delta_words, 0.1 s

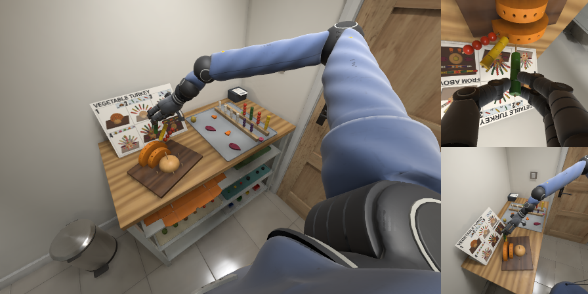R -306 445 658, -71 67 20, -53 -34 -78, 9, tips 0 -17 175, 15 14 177, -15 16 178. Base. Camera 664, 0 69 72, 100 0 0

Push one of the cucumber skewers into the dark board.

R down 2 near 1 tipaway 0 close 9t500521490i500484493m500482492 B500500500
